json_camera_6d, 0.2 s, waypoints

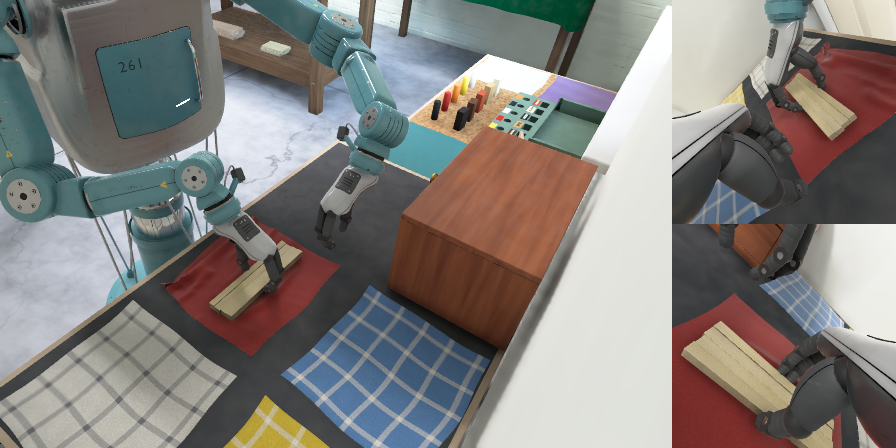R -144 97 880, -6 74 67, 82 42 -40, 47, tips 15 13 124, 21 74 125, 4 75 126. L -1 17 900, -7 74 67, 58 -52 63, 34, tips 15 -22 124, 21 -72 125, 4 -71 125. Base. Camera 687, 6 -74 -67
{"right": {"position": [-0.144, 0.097, 0.880], "rotation": [0.576, -0.520, 0.631, 0.815, 0.421, -0.397], "gripper": 0.047, "thumb": [0.015, 0.013, 0.124], "index": [0.021, 0.074, 0.125], "middle": [0.004, 0.075, 0.126]}, "left": {"position": [-0.001, 0.017, 0.900], "rotation": [-0.813, -0.429, 0.394, 0.578, -0.517, 0.631], "gripper": 0.034, "thumb": [0.015, -0.022, 0.124], "index": [0.021, -0.072, 0.125], "middle": [0.004, -0.071, 0.125]}, "base": [0.000, 0.000, 0.000]}

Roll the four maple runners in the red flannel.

{"right": {"position": [-0.142, 0.099, 0.880], "rotation": [0.581, -0.517, 0.629, 0.812, 0.424, -0.401], "gripper": 0.032, "thumb": [0.016, 0.027, 0.123], "index": [0.020, 0.066, 0.124], "middle": [0.004, 0.069, 0.124]}, "left": {"position": [-0.001, 0.017, 0.901], "rotation": [-0.813, -0.429, 0.394, 0.578, -0.517, 0.631], "gripper": 0.034, "thumb": [0.015, -0.022, 0.124], "index": [0.021, -0.071, 0.126], "middle": [0.004, -0.071, 0.125]}, "base": [0.000, 0.000, 0.000]}
